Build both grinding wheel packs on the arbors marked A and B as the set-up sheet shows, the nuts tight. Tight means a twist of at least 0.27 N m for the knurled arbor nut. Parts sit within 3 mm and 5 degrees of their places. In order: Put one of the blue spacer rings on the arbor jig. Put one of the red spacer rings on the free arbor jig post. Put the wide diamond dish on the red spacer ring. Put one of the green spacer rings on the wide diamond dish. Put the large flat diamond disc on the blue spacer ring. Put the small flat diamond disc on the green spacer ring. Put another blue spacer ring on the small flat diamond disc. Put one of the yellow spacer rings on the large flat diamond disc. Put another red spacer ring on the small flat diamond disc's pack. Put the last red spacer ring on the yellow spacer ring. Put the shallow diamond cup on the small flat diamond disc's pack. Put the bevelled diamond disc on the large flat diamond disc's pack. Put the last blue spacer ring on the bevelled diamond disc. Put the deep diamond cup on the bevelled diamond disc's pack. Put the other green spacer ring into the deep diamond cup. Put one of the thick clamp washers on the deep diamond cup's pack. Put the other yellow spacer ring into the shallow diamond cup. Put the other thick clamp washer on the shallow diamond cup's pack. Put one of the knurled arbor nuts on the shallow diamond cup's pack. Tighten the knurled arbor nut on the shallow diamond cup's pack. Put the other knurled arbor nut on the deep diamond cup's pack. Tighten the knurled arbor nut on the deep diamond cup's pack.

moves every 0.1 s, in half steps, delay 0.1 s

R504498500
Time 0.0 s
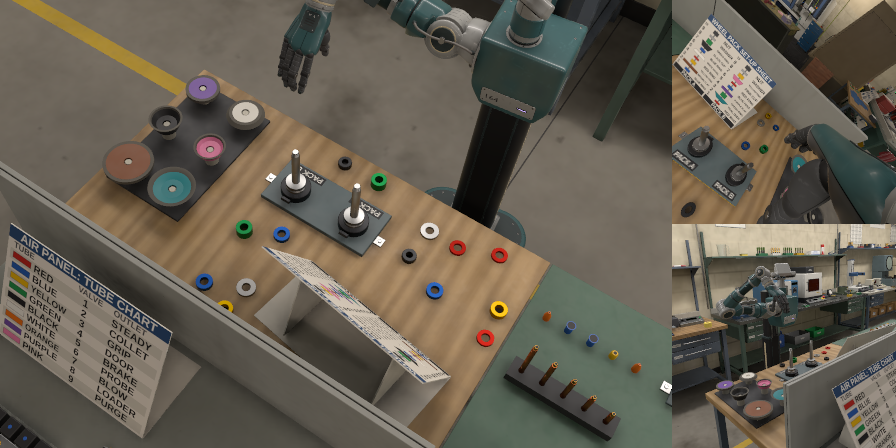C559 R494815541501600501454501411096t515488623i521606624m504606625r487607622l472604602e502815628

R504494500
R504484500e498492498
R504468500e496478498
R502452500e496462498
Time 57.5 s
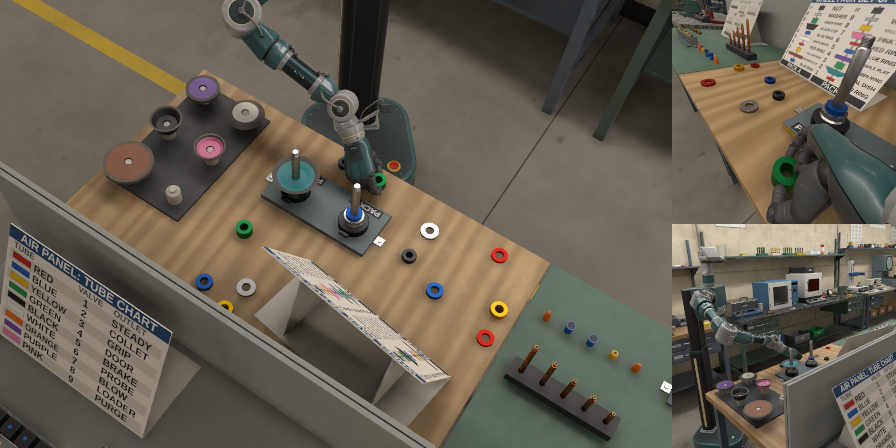C559 R539909534550587496494499400023t516519607i517571608m506543572r490540566l478539559e452838604

Rt500508499i500495498m500500497r500500497l501501497
Ri501494498
R500488504t500508498i501493498m500500497r500500497l501500497
R500462504m500500497r500500497e488474494
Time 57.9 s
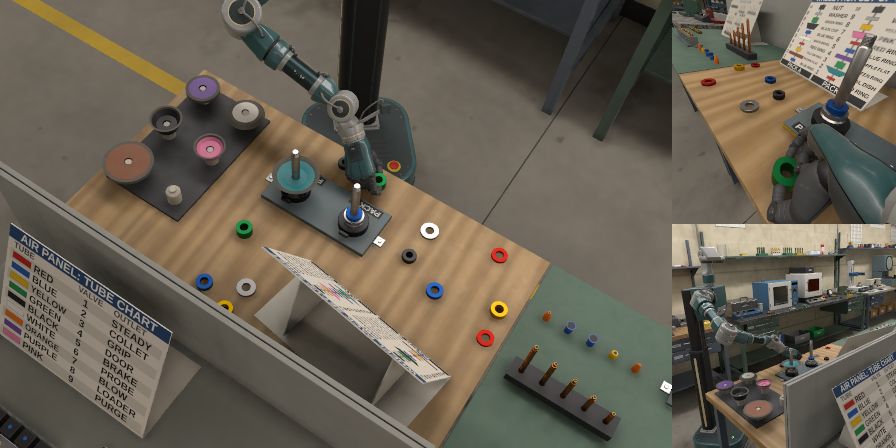C559 R539910535550587496494499400021t516520607i517570607m506544569r490540563l479540557e452838604

R492428502500504500500t501507498i501494499m500500497l500500498e476456493
R478404499500508500500t501504498i501496499m500500497r500500497l500500498e464446499
R456398499500512500500t500503499e454446511
R434404496500518500500m500501499r500501498l500501499e445446522
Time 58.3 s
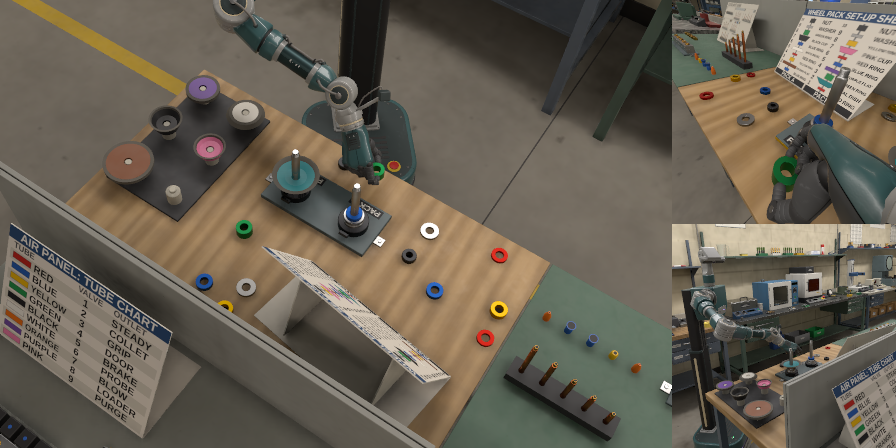C559 R536895534550587495490500400021t517521607i517571608m506544566r490540560l479540554e448831604

R418416493500524500500t500504499m500501499l500501499e445452530
R410424491500528498500t500505498i500494498m500501499l500501499e447460536
R406428491500528500500m500500498r499501498l500501498e449458538
R404428491502528500500t501506498i501493498
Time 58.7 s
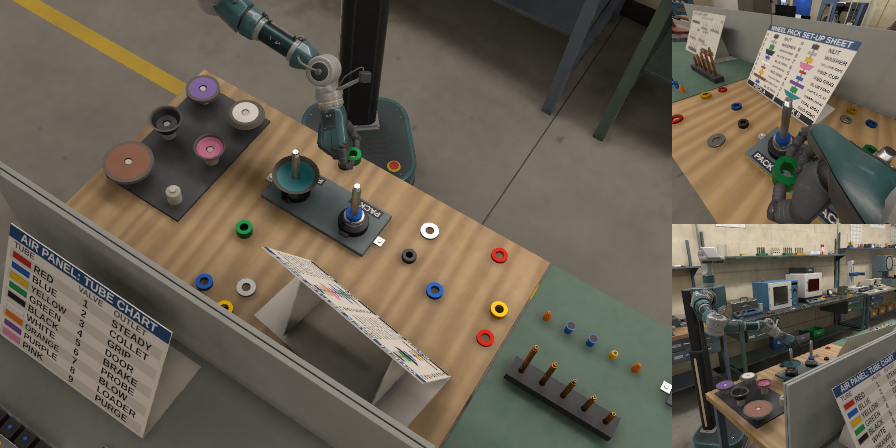C559 R519879532549586486474500404021t517521607i517571608m506545564r490541558l479541553e437822609

R406428491500528500500t500507498i501492498m500500499
R406430493500528500500r500502499
R408436491500528500500
R410448491500526500500i501492497
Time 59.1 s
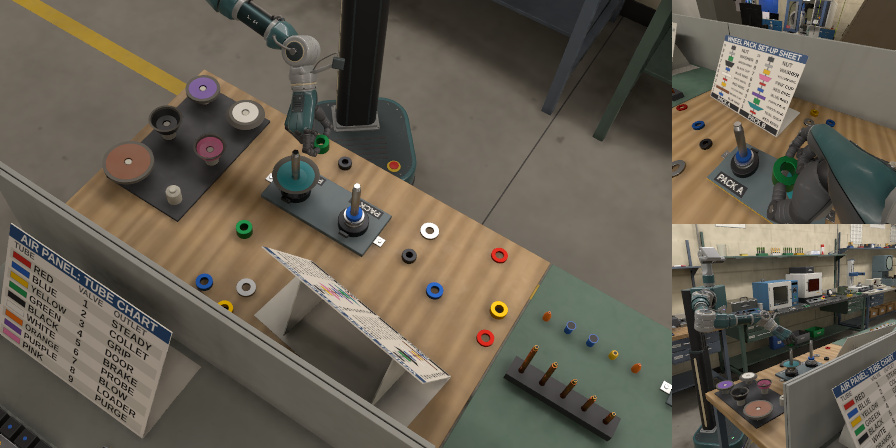C559 R499865530545586477455500410021t517521607i517571608m506545563r490542556l478541551e428815618

R434478494500520500500
R464512499500512502500
R492526502
R502516500t501505498i501494498
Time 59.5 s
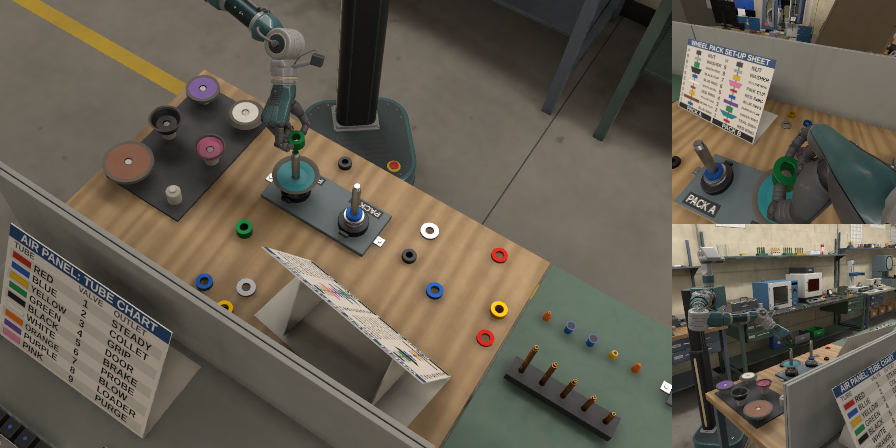C559 R487863528542587472445500417021t516521607i517571608m506545563r490543556l478541551e424812623

Rt500503499i500496499
Rm500500502r500500501l500500501
Rr500499502
R502500502l501499502
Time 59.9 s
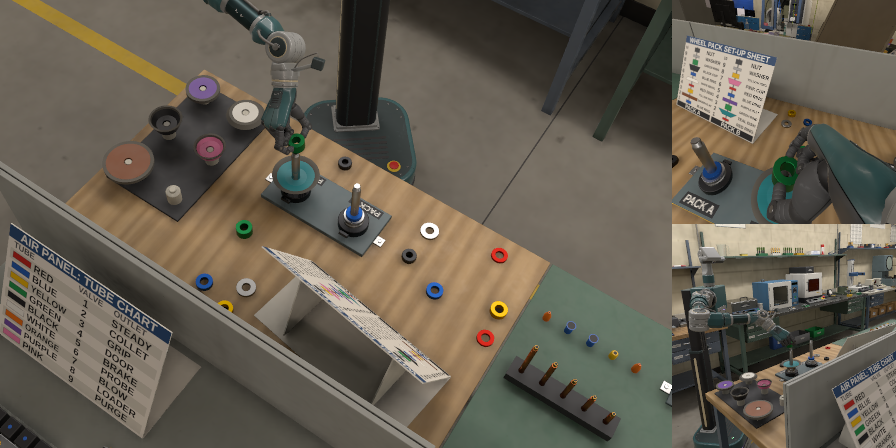C559 R488864528541587472445500417021t517521607i517571608m506545564r490543557l478541552e425813623

R502506496498500506500e504496492
R500512490498500510500
R500518492498500510500
R500526498
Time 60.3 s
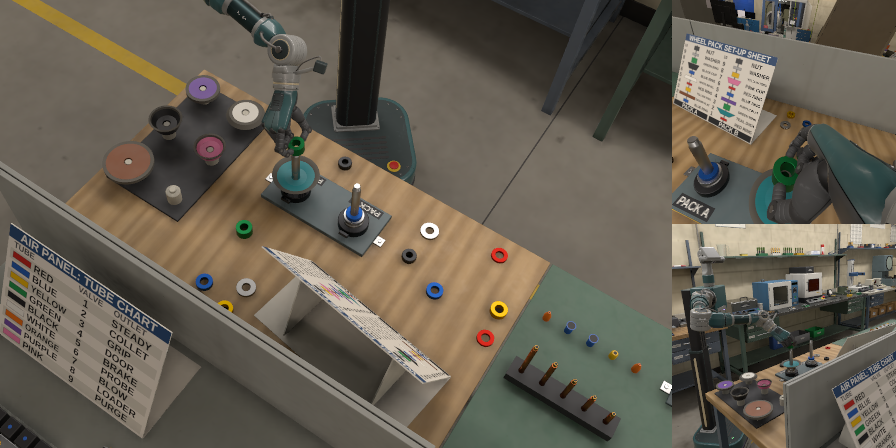C559 R487866526538588471445496417021t517521607i517571608m506545565r490542558l479540553e426813621

R502530502
R502532502
R502540502
R502552502
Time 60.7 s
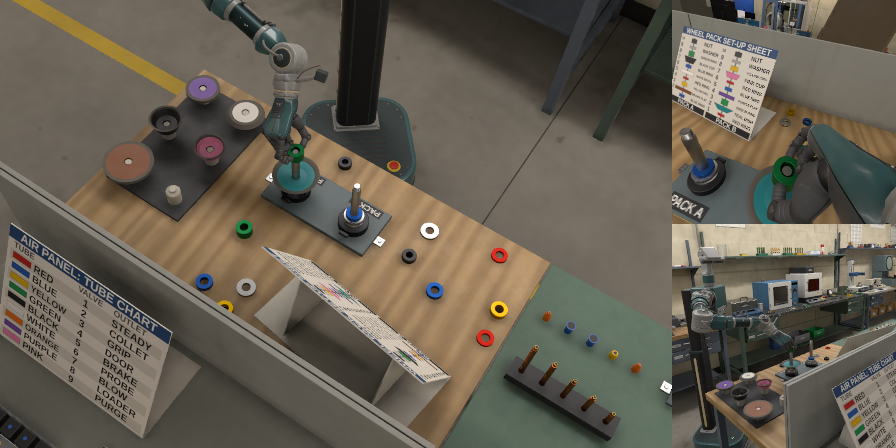C559 R487872526537588471445496417021t517521607i517571608m506545565r490542558l479540553e427815620

R502570502
R502578502
R502568504e512524492
R502548502m500500501
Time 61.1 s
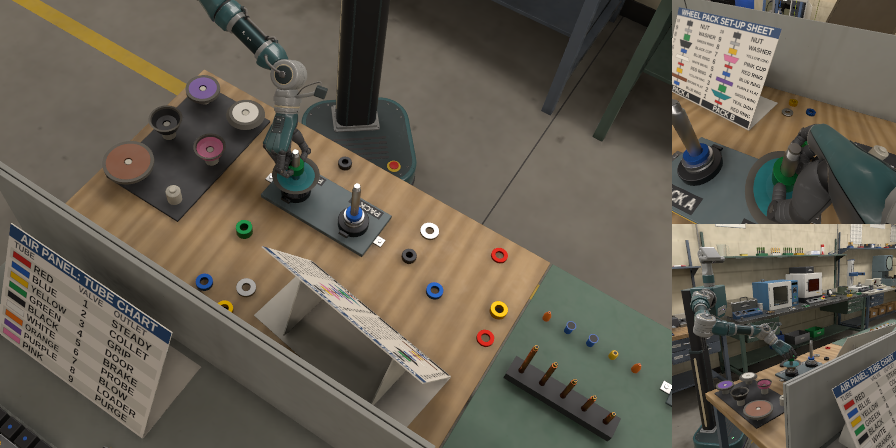C559 R487886526537588471445496417021t516521607i517571608m506545565r490542558l479540553e428820619

R502530502
R502518504
R502506502
Ri501496499
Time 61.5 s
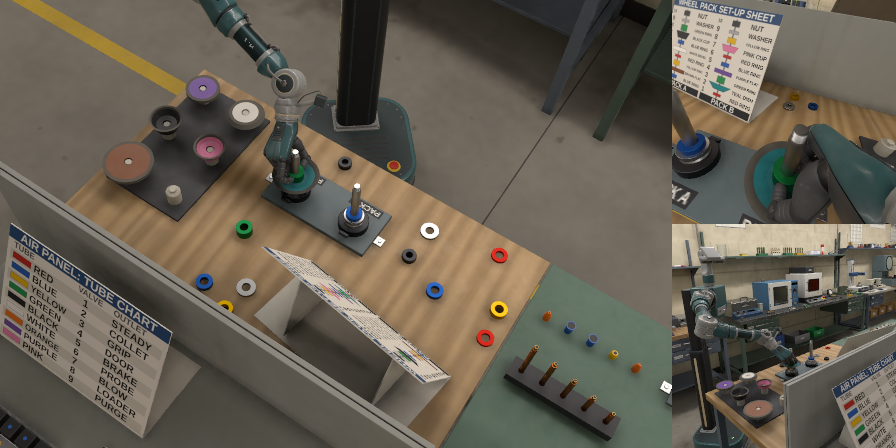C559 R487892526537588471445496417021t517521607i517571608m506545566r490542558l479540553e430823618

R502502502t500504498i501495498m500500499
Rt500505498i501494498m500500498r500501499l500501499
hold
Rt500502500i500497500m500500499r500500499
Rt500500501i500500501m500500501r500499501l500499501
Rt500499500i500501500m500500502
Rt500498500i500502500
Rt499497500i500502500m500500501
Rt499496500i500503500
Rt498493503i498507502m500499504r500500502l500500502
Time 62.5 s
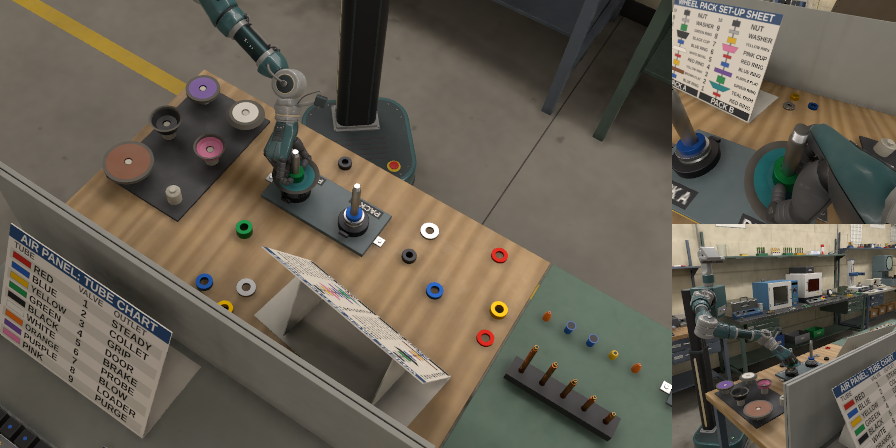C559 R487892526537588471445496417024t517519607i517573608m506545565r490542559l478540553e430823618

Rt499495502m500498506l500500503
Rm500500505l500500503
R502502502i500501500m500500505r500500502l500500503
R502488502m500500506
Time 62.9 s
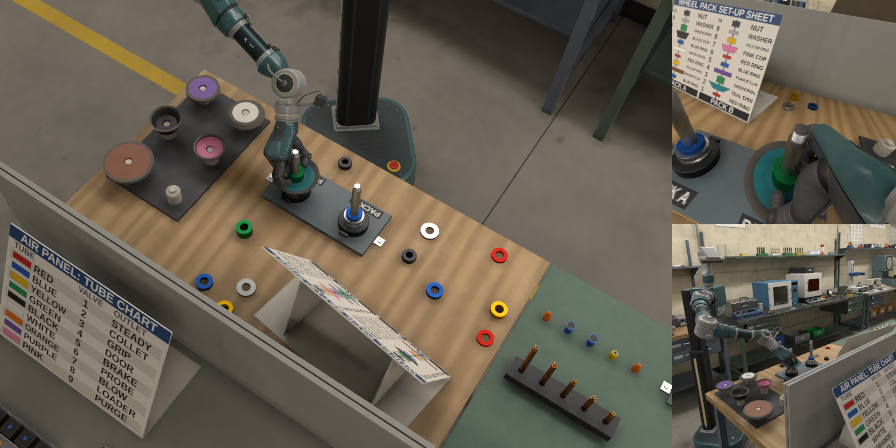C559 R487892526537588471445495417033t515513609i515580610m506543569r490542561l478540556e430823618

R502466502m500501507r500500502
R502432500m500501508r500500502l501500501
R502402504m500502506
R488394512502500502500r500500502
